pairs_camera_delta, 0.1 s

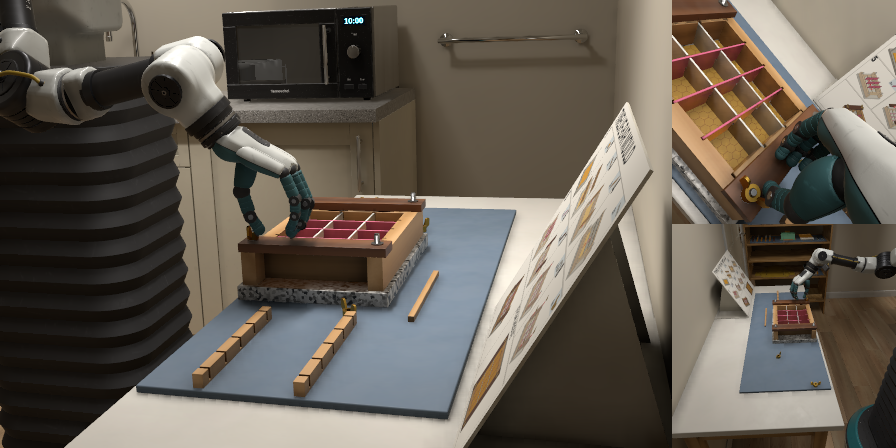R -84 3 1149, 5 97 24, 100 -6 5, 26, tips 19 30 123, 21 71 125, 4 71 126, -12 71 122, -27 73 110. Base. Camera 387, -4 -97 -24

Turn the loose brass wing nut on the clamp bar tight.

position x=-22 y=+1 z=+11 rotation rx=+0.2 ry=+2.4 rz=+0.6 grip=+5 thumb thumb_x=-6 thumb_y=-5 thumb_z=+1 index index_x=+0 index_y=+0 index_z=+0 middle middle_x=+0 middle_y=-1 middle_z=+0 little little_x=+0 little_y=+0 little_z=+0 | base forward=+0 left=+0 turn_left=+0.0
